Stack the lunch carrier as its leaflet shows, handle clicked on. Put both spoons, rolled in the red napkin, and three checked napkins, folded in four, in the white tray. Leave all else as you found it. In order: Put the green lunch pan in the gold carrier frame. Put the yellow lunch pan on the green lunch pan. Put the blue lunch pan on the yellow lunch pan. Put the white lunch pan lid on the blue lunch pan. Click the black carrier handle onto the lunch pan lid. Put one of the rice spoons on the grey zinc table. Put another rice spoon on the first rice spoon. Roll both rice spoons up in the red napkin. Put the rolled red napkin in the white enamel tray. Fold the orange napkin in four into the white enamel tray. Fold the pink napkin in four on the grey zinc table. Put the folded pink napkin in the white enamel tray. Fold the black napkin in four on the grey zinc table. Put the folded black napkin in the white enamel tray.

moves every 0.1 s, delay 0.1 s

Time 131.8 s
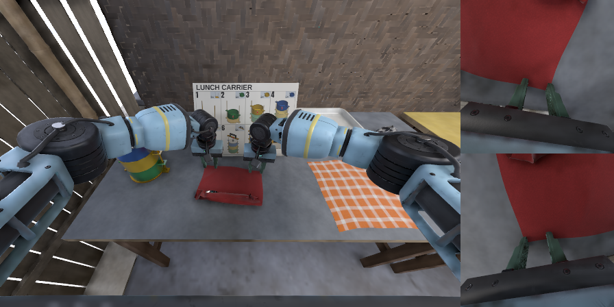C546 R527628346500600500401500511034e584556296 L480628352500600500400500508034e428551299 E500546

hold
R499500500500500500493 L500500500500500500495
R498500500500500500490 L501500500500500500490
L502500500
R498500500500500500493 L502500500500500500494
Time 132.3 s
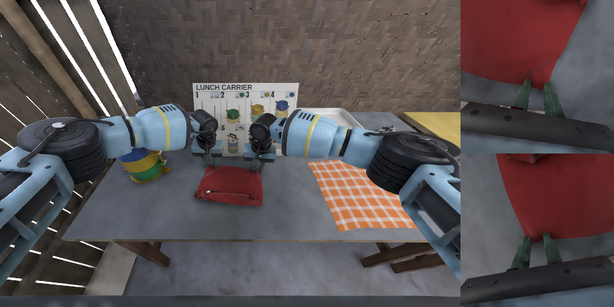C546 R527628346500600500401500511024e583556296 L480628352500600500400500508024e428551299 E500546

L502500500
R498500500500500500496 L502500500500500500495
hold
R498501500500500500496 L502500500500500500497
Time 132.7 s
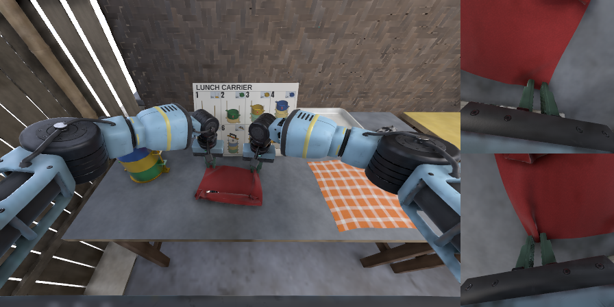C546 R526628346500600500401500511013e583556296 L481628352500600500400500508013e429551299 E500546

R498500500
R498500500500500500497 L502500500500500500497
R498500500 L502500500
L502500500
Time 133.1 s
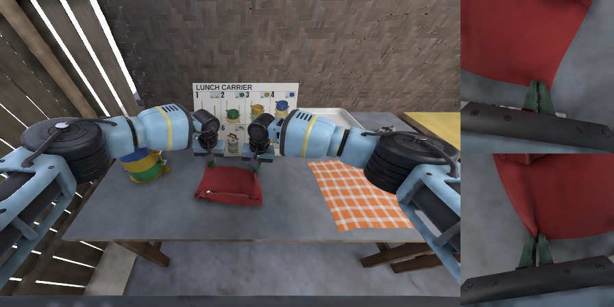C546 R525628346500600500401500511007e582556296 L482628352500600500400500508004e429551299 E500546

R499500500
hold
L500500500500500500495
hold
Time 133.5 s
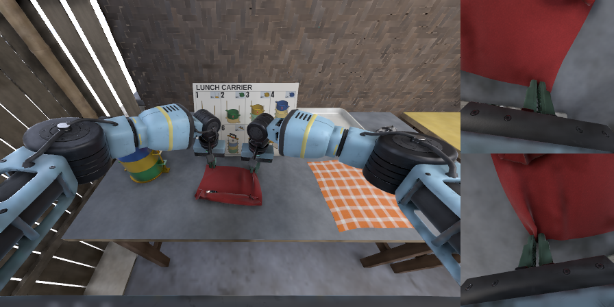C546 R525628346500600500401500511007e582556296 L482628352500600500400500508000e430551299 E500546

hold
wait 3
R500495498502500500500 L500494498502500500500
R500489496504500500500 L500487497504500500500e491486500
R500485496505500500500 L499483496505500500500
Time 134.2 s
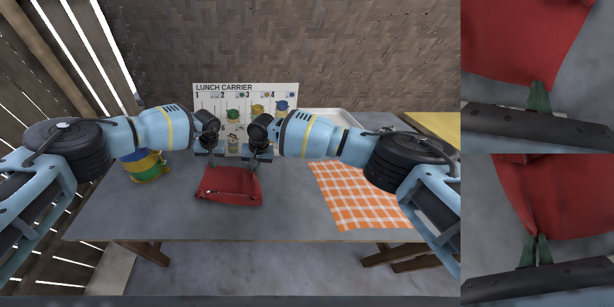C546 R525627345500600501401500511007e583556296 L482627351500600501400500508000e429550299 E500546

R500485496505500500500 L499484495505500500500
R499486494505500500500 L499486493505500500500
R500487492506500500500e511488498 L499486491505500500500
R500487491506500500500 L499486490506500500500
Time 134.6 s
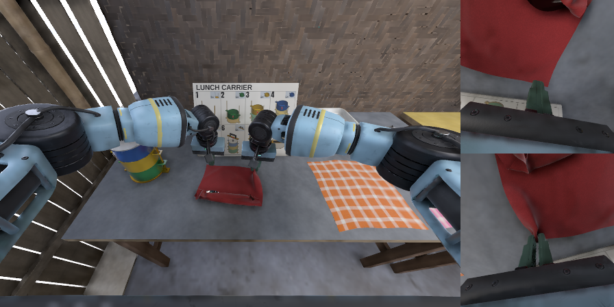C546 R525621343500600508401499511007e587552295 L482620349500600509400499508000e423543299 E500546

R500486491506500500500 L499485490506500500500
R499487491506500500500 L500486490506500500500
R500488492506500500500 L499487491506500500500
R500493495 L499492495
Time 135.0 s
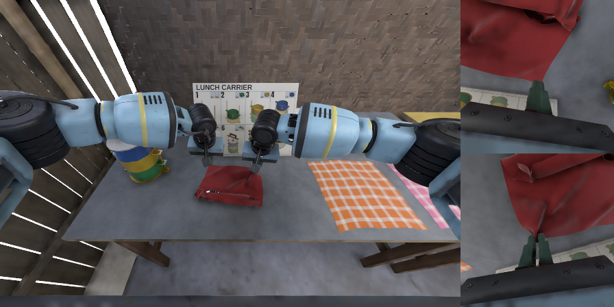C546 R524614339500598519401498511007e593547294 L482613344500598519400499508000e417536297 E500546

hold
L501500500
R500500500
hold
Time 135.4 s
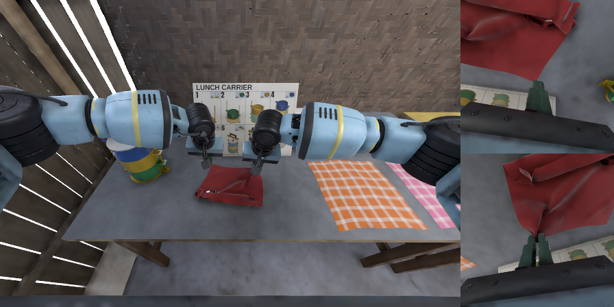C546 R524613338500598521401498511007e593547294 L481612344500598521400499508000e416536297 E500546

hold
hold
hold
L504509507495504501517
L508518514491509501534
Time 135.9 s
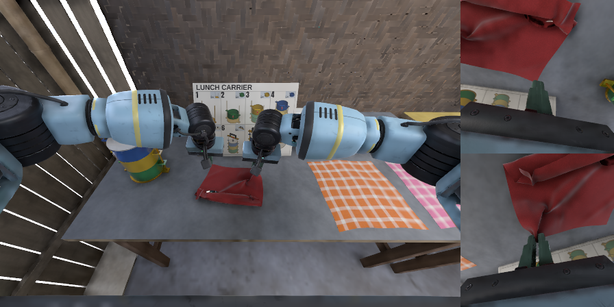C546 R524613338500598520401498511007e593547294 L482612344500598520400498508000e418537297 E500546

L510523517488512502500
L509522516489512502500
L507522512492509501500
L504521507495505500500
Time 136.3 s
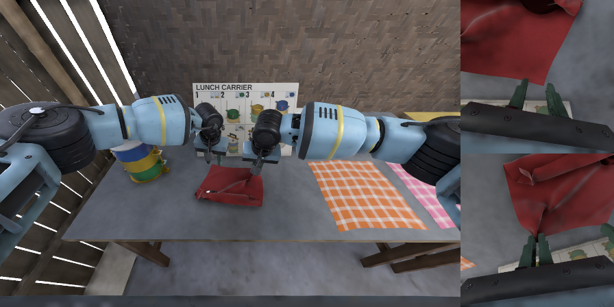C546 R524613338500598520401498511007e593547294 L485621350499600504403499525034e431547299 E500546

L502514504498503500500
L501507502499501500500
L500504500
L500504500
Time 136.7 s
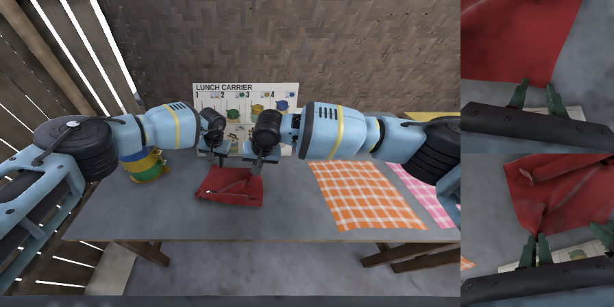C546 R524613338500598520401498511007e593547294 L486627352500600500404500528034e434551300 E500546

L500504500
L500504500
hold
hold
L500502500500500500493
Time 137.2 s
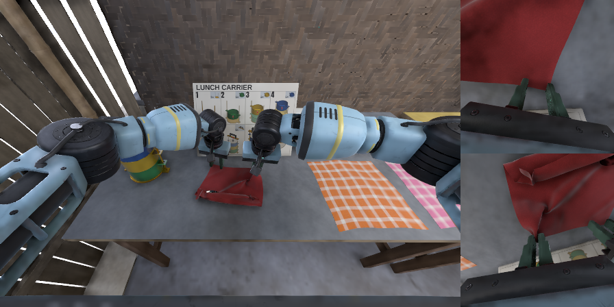C546 R524613338500598520401498511007e593547294 L486628352500600500404500528034e434551300 E500546

hold
hold
hold
L500502500500500500496
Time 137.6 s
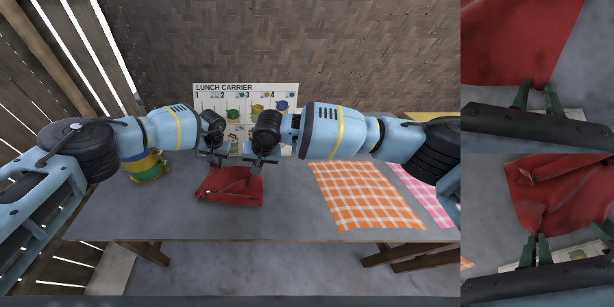C546 R524613338500598520401498511007e593547294 L486628352500600500404500528027e434551300 E500546

hold
hold
hold
L500502500500500500495
hold
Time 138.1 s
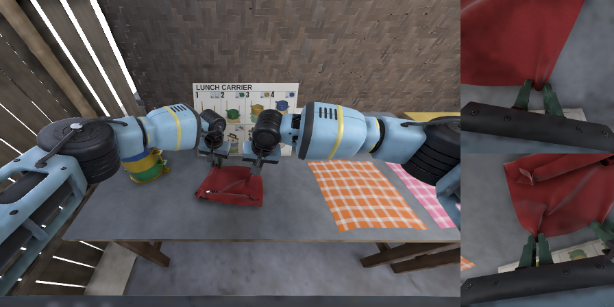C546 R524613338500598520401498511007e593547294 L486628352500600500404499528023e434551300 E500546

hold
hold
L500502500500500500495
hold
hold
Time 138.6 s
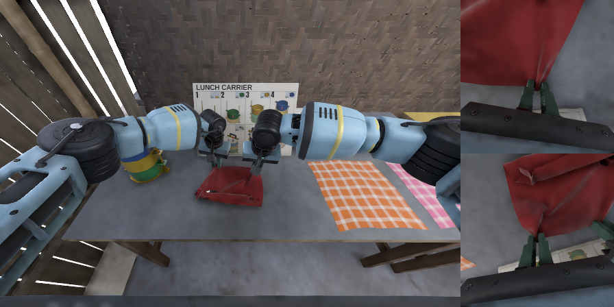C546 R524613338500598520401498511007e593547294 L486628352500600500404500528013e434551300 E500546

hold
L500502500500500500496
hold
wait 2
L500502500500500500497
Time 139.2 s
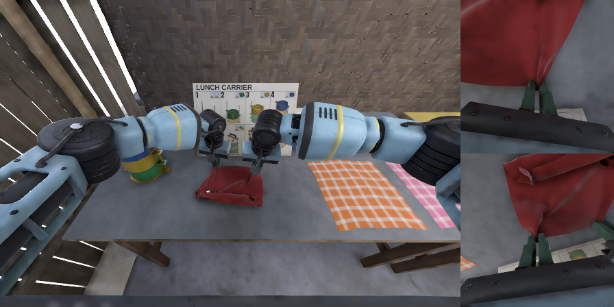C546 R524613338500598520401498511007e593547294 L486628352500600500404500528009e434551300 E500546

hold
hold
hold
hold
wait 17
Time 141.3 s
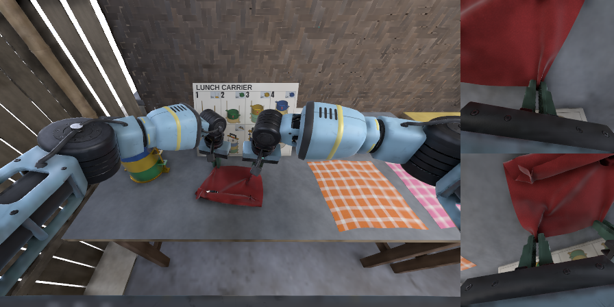C546 R524613338500598520401498511007e593547294 L487628352500600500404500528007e434551300 E500546

hold
hold
hold
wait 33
L499495498502499500500
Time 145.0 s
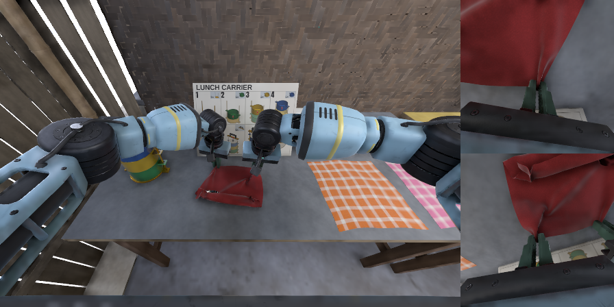C546 R524613338500598520401498511007e593547294 L487628352500600500404500528007e434551300 E500546

L498488496504498500500
R500499499 L498483496505498500500
L498482495505497500500
R499498499501500500500 L496481492507496500500
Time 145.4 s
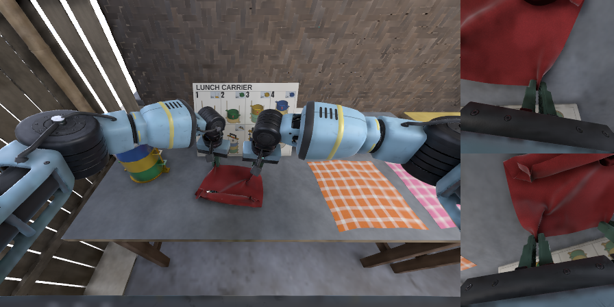C546 R524613338500598520401498511007e593547294 L486622350500600507403498525007e429546299 E500546

R499498498502500500500 L495482489508496499500e478477496
R499498497503500500500 L494482488509496499500e479476495
R499498497503500500500 L495481487509496499500e481481495
R498495493504500500500 L496483485508496499500e481484494
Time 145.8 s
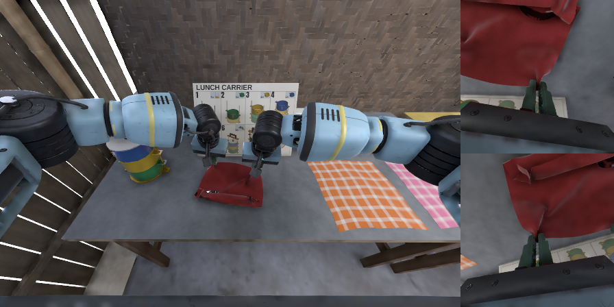C546 R524612337500597524401497511007e594546293 L483614345500598520402496519007e420537298 E500546

R498492488505500500500 L497484484507496499500
R497491485506500500500 L496486483507497499500
R497490486506500500500 L496486482508497499500
R497491486506500500500 L496486482508497499500
